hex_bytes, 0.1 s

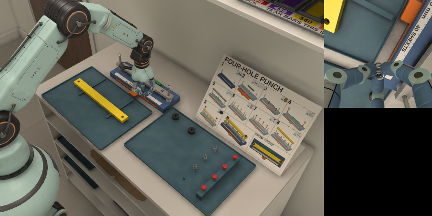R -80 1020 1058, 1 100 -1, 76 0 65, 8, tips 0 -11 146, 11 6 146, -11 6 146. Base. Camera 1125, 0 73 69, 100 0 0

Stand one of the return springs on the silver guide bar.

9198507EA800800800FFF800800800800800800800800800800800800
